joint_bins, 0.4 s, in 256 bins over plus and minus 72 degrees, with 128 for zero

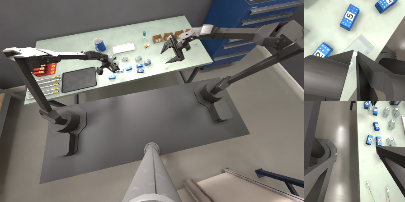R joints 33 -11 127 42 42 76, 314 -194 277, 13 62 -77, 91 23 34, 66. L joints 35 31 101 27 29 129, 443 146 96, 16 -38 -91, -91 -42 1, 6. Camera -152 -12 779, 35 -7 -93, -21 -98 0

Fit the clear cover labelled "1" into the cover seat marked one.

128 128 128 128 128 128 255 144 149 87 112 144 151 4
